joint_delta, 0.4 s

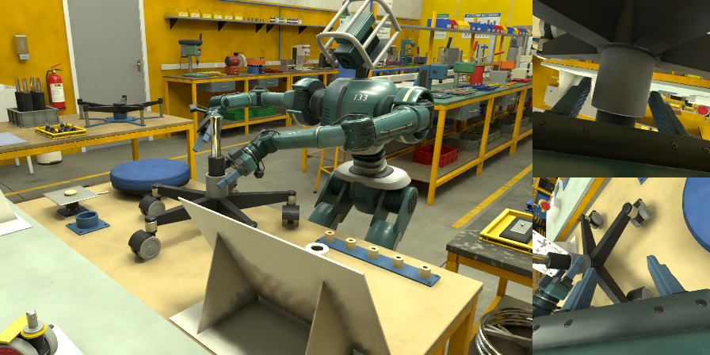R joints 104 105 -103 122 98 -39 -149, 435 -394 213, 73 34 -59, -7 -82 -57, 71. L joints 87 -1 -102 84 26 -63 -91, 570 -152 161, 81 -30 -50, 34 94 0, 82. Torso joints 290. Base. Camera 1350 791 556, -70 -65 -30, -69 73 1

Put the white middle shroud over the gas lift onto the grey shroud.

R501500501500500499501500 L543557507663520395545500 B500500500
